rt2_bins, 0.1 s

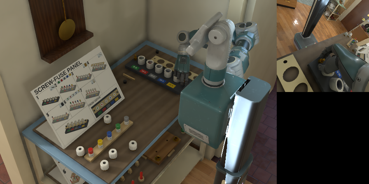R 372 -374 55, 0 0 -100, -49 87 0, 25, tips 15 27 124, 24 67 126, 6 67 126, -10 40 65, -22 40 58. Base. Camera -354 931 1309, 46 -58 -67, -79 -62 0

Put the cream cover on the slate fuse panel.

0 128 128 132 128 128 128 189 128 128 128 128 128 128 128 128 128 128 128 128 128 128 128 128 128 128
